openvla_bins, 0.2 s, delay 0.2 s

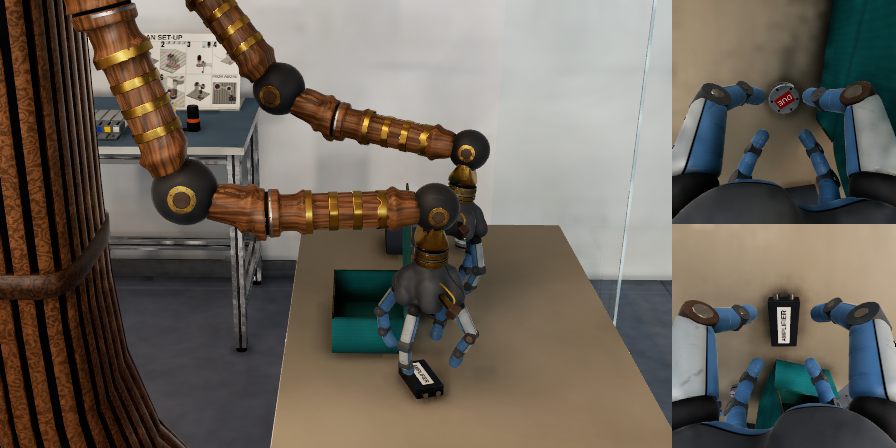R 157 225 1666, -3 89 45, -88 -24 41, 102, tips 0 -61 179, 61 0 179, 0 61 179, -61 0 179. L 228 117 1935, -14 94 31, -71 12 -69, 76, tips 0 48 179, 48 0 179, 0 -48 179, -47 0 179. Base. Camera 1702, 0 -93 -37

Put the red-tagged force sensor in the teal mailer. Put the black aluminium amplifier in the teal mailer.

127 140 134 128 128 128 134 128 128 128 128 128 128 128 128 128 128 128 128 126 141 132 129 128 129 100 128 128 128 128 128 128 128 128 128 128 128 128 128 128 128
